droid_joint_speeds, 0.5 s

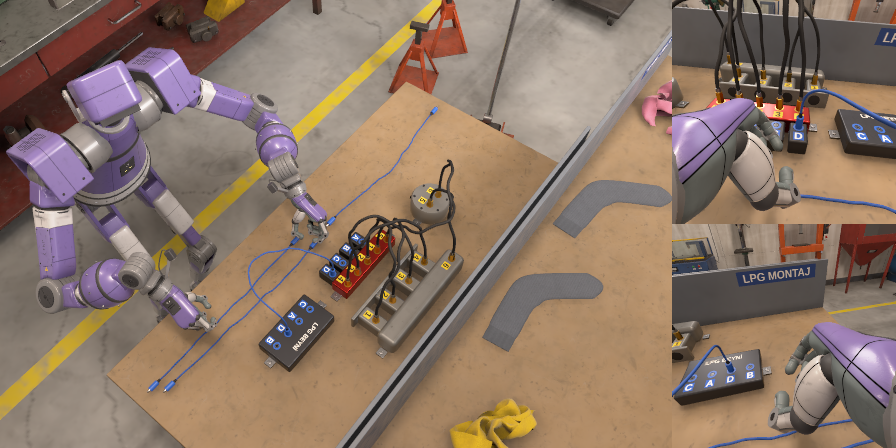R joints 51 37 -19 120 31 -79 74, 556 -167 147, 28 53 -80, 89 -45 1, 14, tips 17 27 106, 17 68 108, 6 43 74, -10 40 66. L joints 50 44 -29 109 35 -59 72, 572 174 75, 22 -55 -81, -93 -37 -1, 14, tips 18 -27 106, 17 -67 108, 6 -44 74, -10 -40 66. Torso joints 443. Base. Camera 1274 -490 1639, -36 41 -84, 77 64 -3

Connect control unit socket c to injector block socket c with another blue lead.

[-0.09, 0.53, 0.17, -0.18, 0.59, 0.10, -0.80, 0.86, 0.000, 0.000, 0.000, 0.000, 0.000, 0.000, 0.000, 0.000, 0.000, 0.000, 0.000, 0.000, 0.25, 0.12, -0.23, 0.16, 0.09, -0.44, -0.32, 0.86, 0.000, 0.000, 0.000, 0.000, 0.000, 0.000, 0.000, 0.000, 0.000, 0.000, 0.000, 0.000, 0.000, 0.000, 0.000, 0.000]
